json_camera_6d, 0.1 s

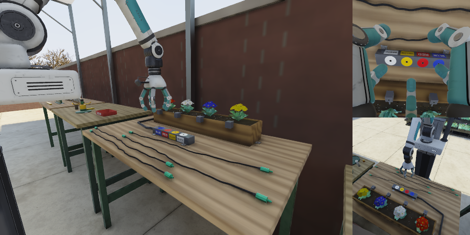R -95 -50 789, 3 98 21, 8 -21 97, 91, tips 0 -59 147, 49 -16 147, 30 41 147, -30 41 147, -49 -16 147. Base. Camera 1119, -3 -97 -22
{"arm": {"position": [-0.095, -0.050, 0.789], "rotation": [-0.996, 0.009, 0.084, 0.080, -0.211, 0.974], "gripper": 0.091, "thumb": [0.000, -0.059, 0.147], "index": [0.049, -0.016, 0.147], "middle": [0.030, 0.041, 0.147], "ring": [-0.030, 0.041, 0.147], "little": [-0.049, -0.016, 0.147]}, "base": [0.000, 0.000, 0.000]}

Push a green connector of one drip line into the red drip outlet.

{"arm": {"position": [-0.110, -0.044, 0.800], "rotation": [-0.972, -0.026, 0.235, 0.235, -0.209, 0.949], "gripper": 0.072, "thumb": [0.000, -0.050, 0.147], "index": [0.038, -0.012, 0.147], "middle": [0.023, 0.031, 0.147], "ring": [-0.023, 0.031, 0.147], "little": [-0.038, -0.012, 0.147]}, "base": [0.000, 0.000, 0.000]}
